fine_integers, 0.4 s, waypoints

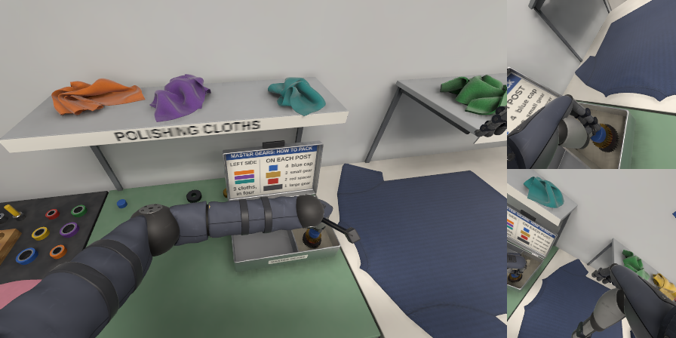R 426 -435 449, 0 0 -100, 100 0 0, 96, tips 15 -12 123, 21 106 124, 4 106 125, -13 107 122, -28 104 102. L 500 -193 92, 2 -2 -100, -81 59 -3, 0, tips 15 -48 121, 24 -47 124, 6 -47 123, -10 -43 57, -22 -42 52. Head 0 43. Camera 130 0 679, 73 0 -68, 0 -100 0
42563,-43497,44893,22213,22204,28,9600,1494,-1204,12306,2111,10565,12424,395,10633,12532,-1254,10668,12163,-2815,10435,10223,50021,-19314,9212,-14177,27955,-415,0,1534,-4791,12111,2369,-4716,12404,608,-4692,12321,-1012,-4270,5711,-2207,-4171,5190,0,7498

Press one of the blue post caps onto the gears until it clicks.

42815,-43534,44823,22224,22216,5,9600,1492,-1200,12307,2112,10562,12425,393,10631,12533,-1256,10666,12164,-2816,10434,10224,49674,-18831,7038,-14234,27980,-35,0,1746,-6731,10951,2032,-3769,11948,354,-3781,11761,-1037,-4378,5456,-2217,-4231,4996,-1,7497
